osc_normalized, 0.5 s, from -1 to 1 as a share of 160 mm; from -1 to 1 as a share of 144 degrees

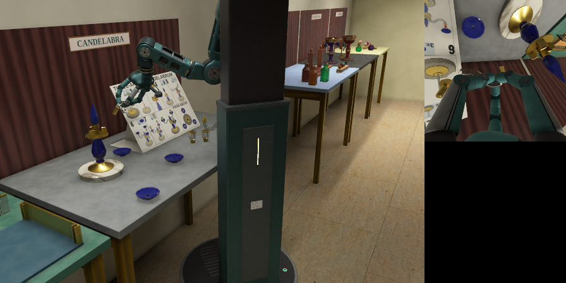R 190 414 228, 9 64 -76, -44 71 55, 9, tips 0 -10 149, 9 5 149, -16 10 152. Base. Camera -1264 518 587, 89 -29 -35, -31 -95 -2

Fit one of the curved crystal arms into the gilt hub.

[-0.205, 0.341, 0.103, -0.087, -0.075, 0.179, 0.91, 0.000, 0.000, 0.000, 0.000, 0.000, 0.000, 0.000, 0.000, 0.000, 0.000, 0.000, 0.000]
